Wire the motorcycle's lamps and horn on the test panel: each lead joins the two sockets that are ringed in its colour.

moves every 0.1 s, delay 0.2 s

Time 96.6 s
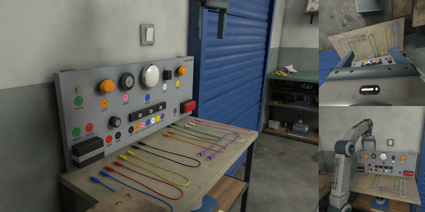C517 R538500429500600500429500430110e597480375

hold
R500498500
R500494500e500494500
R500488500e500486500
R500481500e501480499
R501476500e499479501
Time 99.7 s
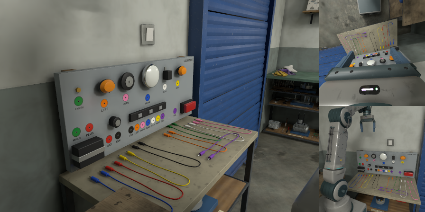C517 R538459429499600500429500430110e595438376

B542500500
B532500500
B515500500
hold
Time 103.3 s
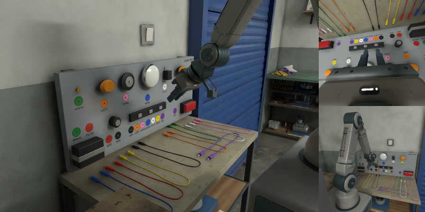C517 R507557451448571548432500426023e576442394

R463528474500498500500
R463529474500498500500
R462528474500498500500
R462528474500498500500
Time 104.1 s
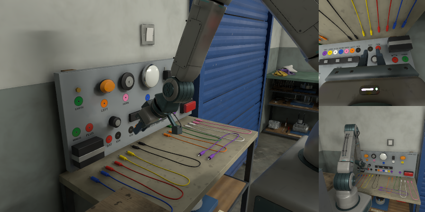C517 R479579431446571545436500423023e543459391

R465527476500498500500
R471522479500498500500
R478517484
R488509492
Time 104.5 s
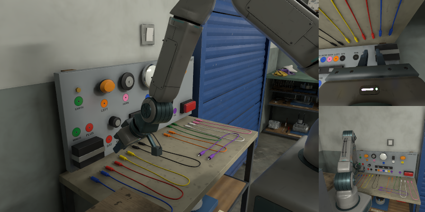C517 R464591420445571543438500421023e531470385

hold
hold
hold
hold
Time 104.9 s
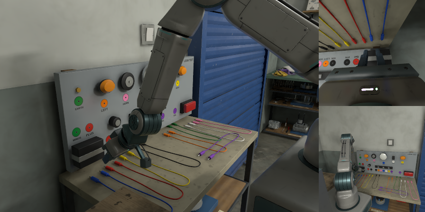C517 R459594417444571543439500421023e529473384

hold
R495511504500499501500
R489523508500498501500
R487532510500498500500
R488531508500498500500
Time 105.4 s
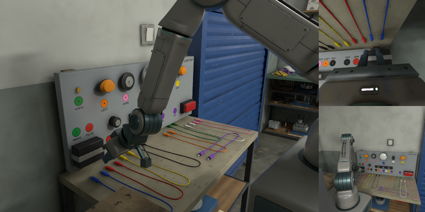C517 R458597418443571543440500420023e526477387

R493526504
R498519502
R500509500
R501503500
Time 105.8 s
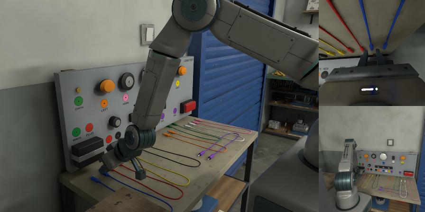C517 R454609421443571541441500419023e521487390

hold
R500500500500500500477
hold
hold
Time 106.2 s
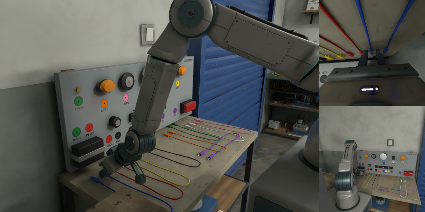C517 R454610421442570541441500419011e521488390

hold
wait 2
R505489497
R510476494
R514463497e519466499
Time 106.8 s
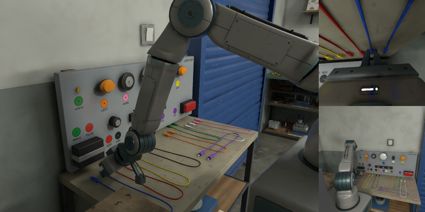C517 R454609421443571541441500419011e522487390

R517458506e525462502
R520457519
R523460529
R527468537
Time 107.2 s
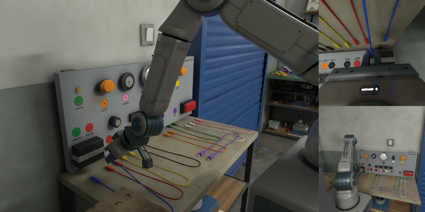C517 R461593423442570542441500419011e531472391

R530476541499501500500
R533485543
R534492545
R535498546
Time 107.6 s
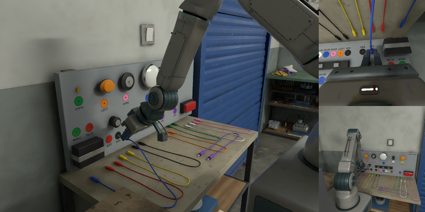C517 R473582440443571542441499419011e545462401

R535500546
R534499546500501500500
R531498547
R527497549
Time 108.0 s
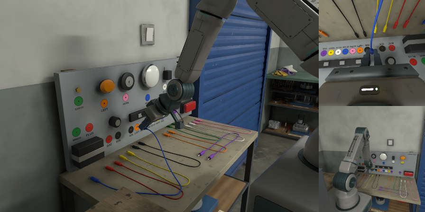C517 R488581459443571542440500420011e557462415

R524497549
R519497543
R513497533
R506497518
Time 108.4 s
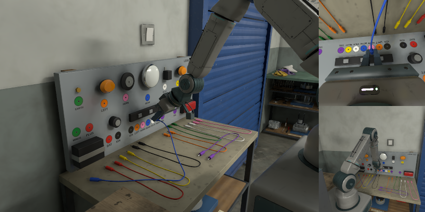C517 R497580479443571542440500420011e569464427

R502499506
hold
R500500500
R499501501
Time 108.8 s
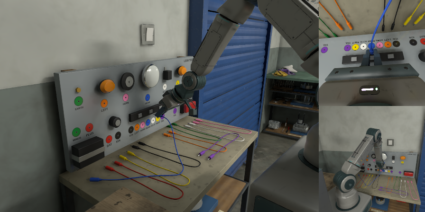C517 R499579484443571542440500420011e572465430

R497509502
R495519504
R493525506
R492525507501501500500
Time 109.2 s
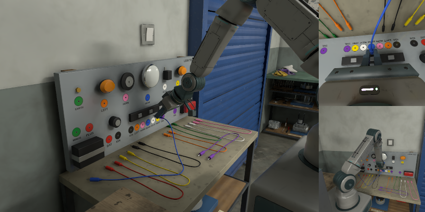C517 R498583485443571542440500420011e570468432

R491518507
R491509507
R492503507
R493501506
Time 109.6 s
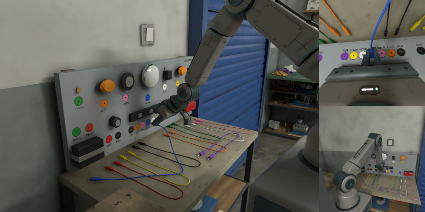C517 R494591488444571543439500421011e565475435

R493500506
R493499505
hold
hold
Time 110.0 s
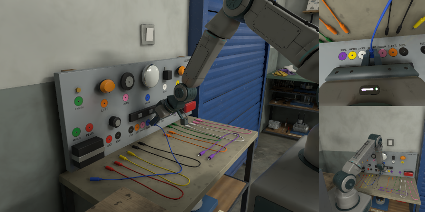C517 R492591490444571543439500421011e564476436

hold
R495500503
R492500506
R490500507
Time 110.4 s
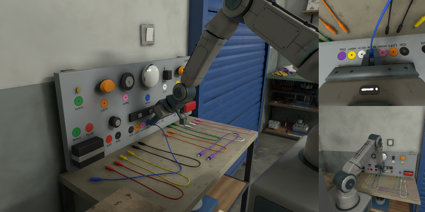C517 R491591490444571543439500421011e563477436

R489500508
hold
hold
hold
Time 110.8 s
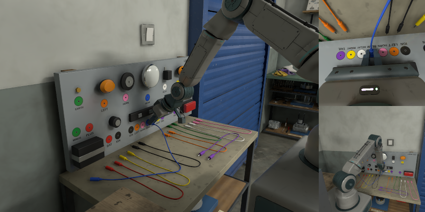C517 R490591491445572543439500421011e563477436

R497500502
R501500499501500502500
R501500498
R501500498
hold
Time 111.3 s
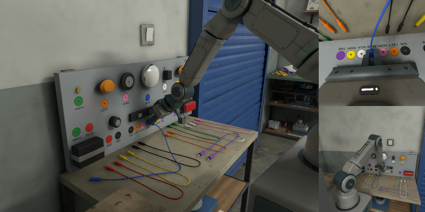C517 R490591491444571543439500421011e563477436

hold
R501500498500499500513
hold
hold
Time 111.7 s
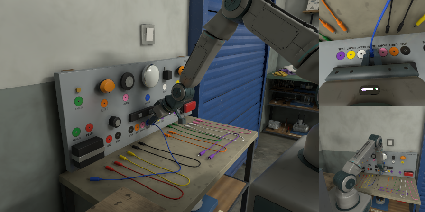C517 R490591491444570543439500420019e563477436

hold
R504496497
R512488491
R515482482500499500500
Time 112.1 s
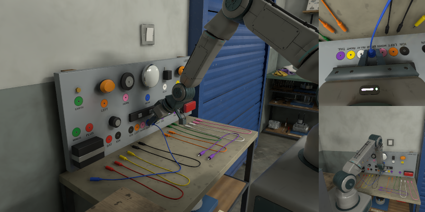C517 R491590490443570543440500420024e564476436

R511479472500497500500
R498486463500494500500
R482496457500490500500
R471505453500488500500
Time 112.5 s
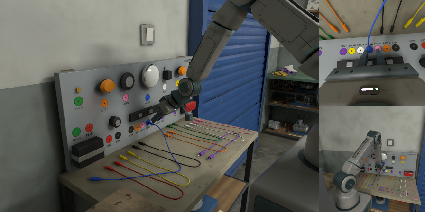C517 R495583480442570541443500418024e568467430

R468509451500488500500
R468508451500488500500
R469508451499488500500
R469508452499488500500
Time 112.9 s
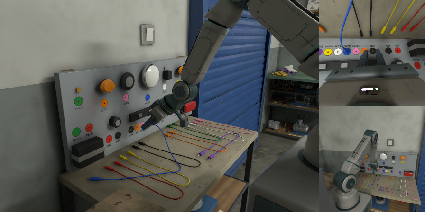C517 R482586459436570530458500409024e560468426

R469509452500489500500
R469508452500489500500
R469508451500488500500
R470508452500488500500
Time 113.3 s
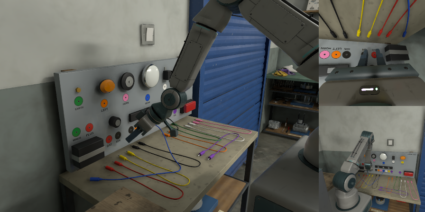C517 R470589439432570519473500404024e551471421

R470509453500488500500
R472507457500490500500
R478506465500492500500
R486503477500494500500
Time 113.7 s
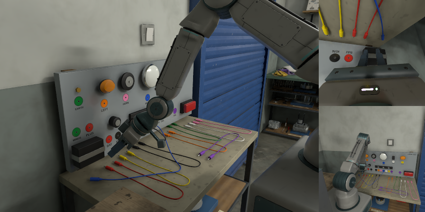C517 R456593417429571507491500400024e542475415

R494501490
R499500498
hold
hold
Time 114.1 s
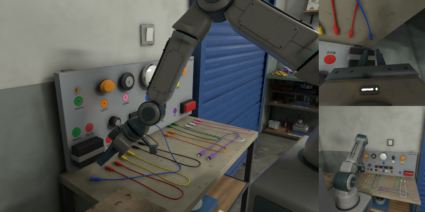C517 R454594413429571504495500400024e539476413

R494512501500499500500
R487523501500497500500
R484532501500496500500
R486531501
R493526500500498500500
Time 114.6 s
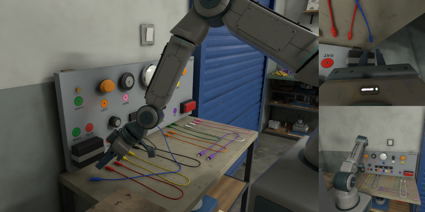C517 R450600413429571502498500400024e535484416

R497518500500499500500
R500510500
hold
hold
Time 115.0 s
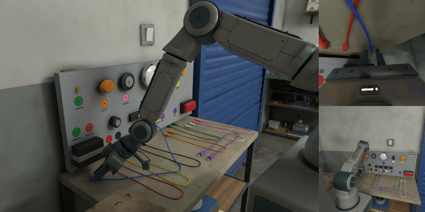C517 R447610413429571500500500400024e532492418

R500500500500500500477
hold
hold
hold
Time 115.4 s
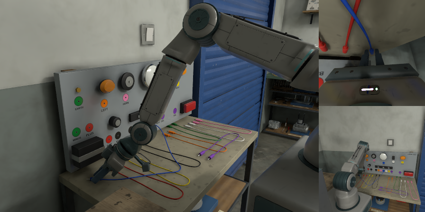C517 R447610413429571500500500400011e532492418

hold
hold
R503488498
R507475496
R510462498500502500500
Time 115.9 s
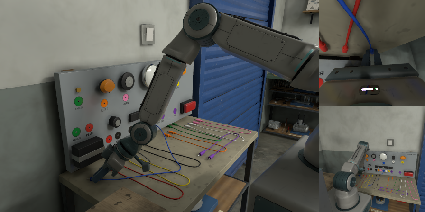C517 R448609413429571500500500400011e533491417

R511457502500503500500
R512452510500505500500
R513450517500507500500
R514450521500508500500
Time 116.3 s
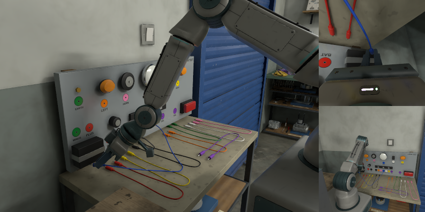C517 R452591414429570503496500400011e540475413

R514451521500508500500
R516453524500509500500
R518456528500509500500
R523466535500510500500
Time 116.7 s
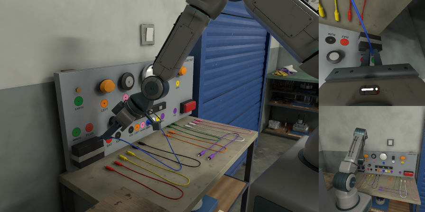C517 R458571423430570512484500401011e553460408

R527476540500510500500
R530487544500509500500
R531495546500509500500
R532499547500509500500
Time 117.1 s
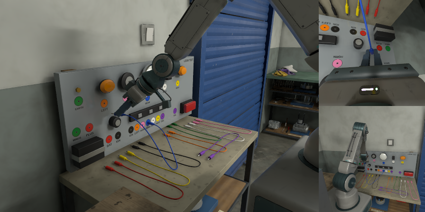C517 R469560439432570521470500405011e564453409

R532500546500509500500
R532500546500509500500
R532500547500509500500
R532500547500508500500
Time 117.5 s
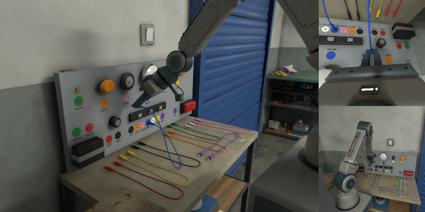C517 R482560459436570530458500409011e573453416

R531502546500508500500
R529510543500509500500
R525519536500510500500
R516526522501509500500
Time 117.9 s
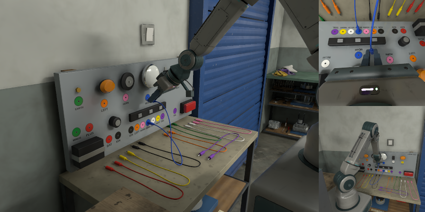C517 R495561478440571537447500415011e580456423

R506526509501506500500
R501518502
R500507500500501500500
R501500500
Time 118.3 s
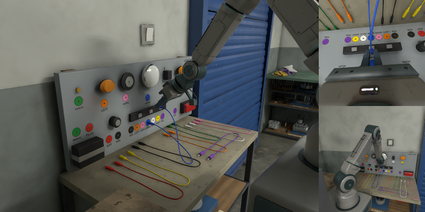C517 R499571484443570543440500420011e575460427

hold
hold
hold
R496489503
R492479506
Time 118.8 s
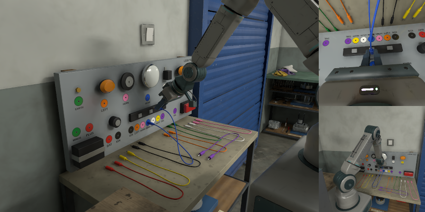C517 R499571484443570543440500420011e575460427

R489476509
R489481509
R489489509
R491496507
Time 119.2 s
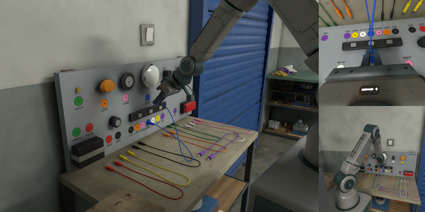C517 R495563487443570543440500420011e576458424

R492500506
R493500506
R494500503
R496500502
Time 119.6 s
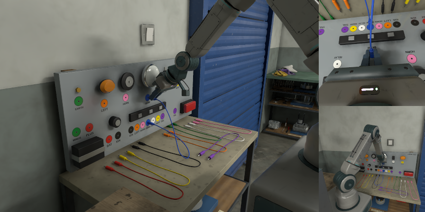C517 R492562490443570543440500420011e574459425

hold
hold
hold
hold
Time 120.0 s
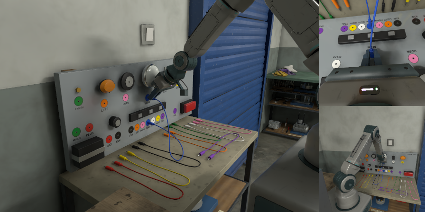C517 R491562490444571543439500420011e574460425

R495500504
R492500506
R490500507
R489500508
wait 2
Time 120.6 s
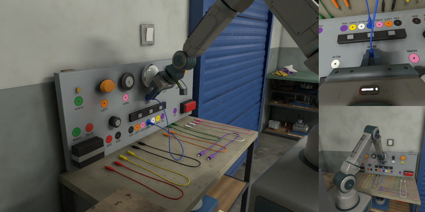C517 R490562491444571542440500420011e573461426

hold
R497500502
R501500499
R502500498
hold
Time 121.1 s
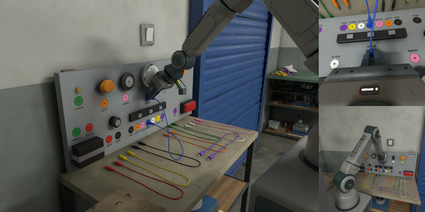C517 R490562491444571543439500420011e573460426

hold
R501500498500500500512
hold
hold
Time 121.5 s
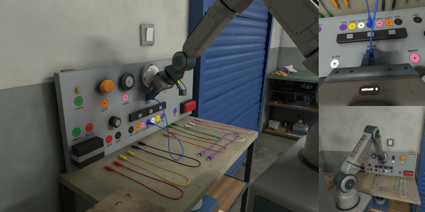C517 R490562491443570543439500420011e573460426

hold
R502499499
R508492494
R516485487499501499500
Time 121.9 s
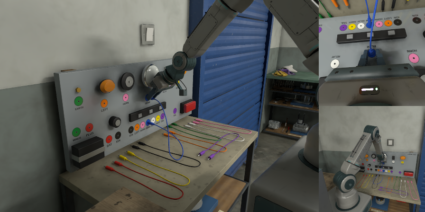C517 R490562491443570543439500420023e573460425

R526482481497509498500
R531485478494517496500
R529495484490524495500
R526505493486529495500
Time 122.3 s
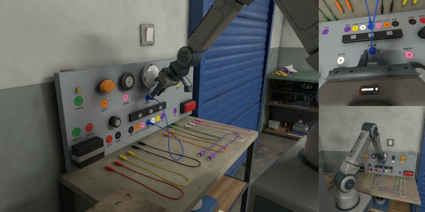C517 R499556485448572546433499426023e574451413

R524512502483531497500
R524516505481531499500
R526519507480531501500
R526520507479530503500
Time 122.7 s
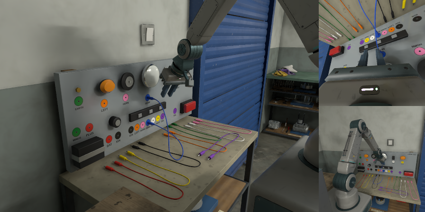C517 R509559483471585545409491459023e563451403

R526519505481530506500
R527518504483529508500
R527518504485529508500
R526518504487529508500e503508515
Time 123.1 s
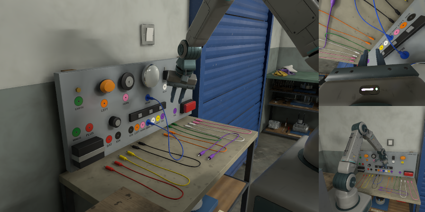C517 R520567485482594529402479505023e561455410

R526517503490529507500
R526517502492529505500
R527517503494530503500
R526518503495531501500
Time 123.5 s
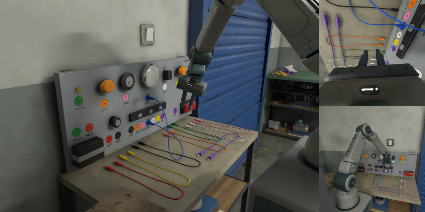C517 R531574487482596520416474548023e562458415

R525517502495531499500
R525516502494531497500
R525516502493532496500
R526517502493532495500
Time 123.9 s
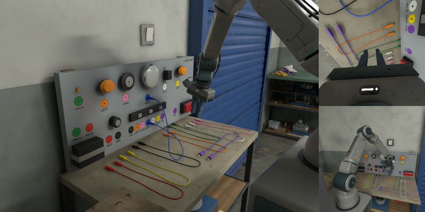C517 R542581488489598518446479582023e557463417

R525517502493532496500
R525517502492532498500
R525517502493532500500
R524516502494531501500
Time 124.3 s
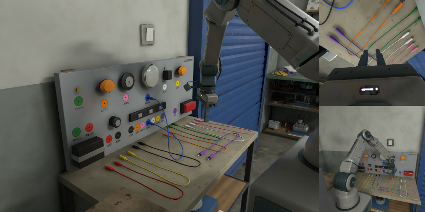C517 R552588489501600509488491599023e549472420

R520514502496526502500
R515511501498521503500
R509506500500512502500
R503502500500504501500
